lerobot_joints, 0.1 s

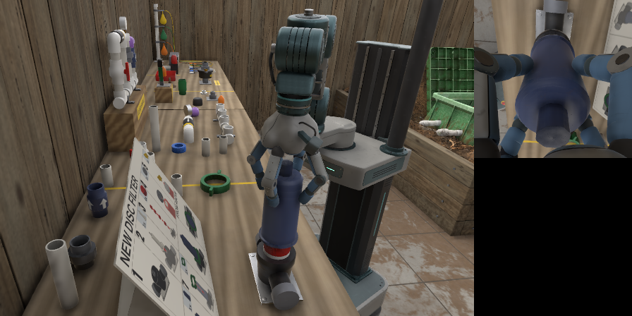R joints -4 -34 30 67 1 83 105, 582 285 232, 0 0 -100, 38 -93 0, 67, tips 0 -42 157, 42 0 157, 0 44 157, -44 0 157. Torso joints 573. Base. Camera 989 677 558, -54 -73 -43, -81 58 4
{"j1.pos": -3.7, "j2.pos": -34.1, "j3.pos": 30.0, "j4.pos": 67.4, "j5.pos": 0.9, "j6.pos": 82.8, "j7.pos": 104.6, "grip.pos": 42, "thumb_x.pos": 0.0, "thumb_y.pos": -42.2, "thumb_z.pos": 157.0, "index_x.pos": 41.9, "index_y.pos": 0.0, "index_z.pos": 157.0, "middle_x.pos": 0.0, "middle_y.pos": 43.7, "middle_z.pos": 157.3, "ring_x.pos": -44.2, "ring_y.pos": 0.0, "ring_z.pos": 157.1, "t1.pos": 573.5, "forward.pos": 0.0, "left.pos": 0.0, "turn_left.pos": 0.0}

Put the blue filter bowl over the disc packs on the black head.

{"j1.pos": -2.4, "j2.pos": -35.8, "j3.pos": 30.7, "j4.pos": 73.1, "j5.pos": 0.3, "j6.pos": 76.2, "j7.pos": 105.5, "grip.pos": 33, "thumb_x.pos": 0.0, "thumb_y.pos": -33.3, "thumb_z.pos": 154.6, "index_x.pos": 26.9, "index_y.pos": 2.0, "index_z.pos": 153.0, "middle_x.pos": 2.0, "middle_y.pos": 26.7, "middle_z.pos": 152.3, "ring_x.pos": -30.2, "ring_y.pos": 2.0, "ring_z.pos": 153.1, "t1.pos": 574.1, "forward.pos": 0.0, "left.pos": 0.0, "turn_left.pos": 0.0}
